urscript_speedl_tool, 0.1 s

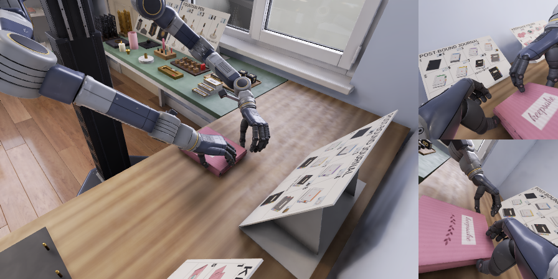R 52 538 536, 22 97 8, 93 -23 29, 57, tips 16 11 125, 21 83 125, 5 83 125, -12 83 121, -28 85 109. L 163 536 609, -11 82 -56, -44 46 77, 41, tips 17 -19 125, 21 -75 125, 4 -75 126, -12 -76 122, -28 -77 109. Base. Camera 1324, 3 64 77, 100 -5 0

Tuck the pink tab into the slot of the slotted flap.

speedl(in_tool([0.105, -0.051, -0.067, -0.29, -0.15, 0.32]), a=5) # right
rq_move(112) # right
set_thumb([0.000, 0.000, 0.000]) # right
set_index([0.000, 0.000, 0.000]) # right
set_middle([0.000, 0.000, 0.000]) # right
set_ring([0.000, 0.000, 0.000]) # right
set_little([0.000, 0.000, 0.000]) # right
speedl(in_tool([0.023, -0.021, -0.025, -0.55, -0.22, -0.08]), a=5) # left
rq_move(93) # left
set_thumb([0.003, 0.017, -0.008]) # left
set_index([0.000, 0.000, 0.000]) # left
set_middle([0.000, 0.000, 0.000]) # left
set_ring([0.000, 0.000, 0.000]) # left
set_little([0.000, 0.000, 0.000]) # left
set_base([0.000, 0.000, 0.00])
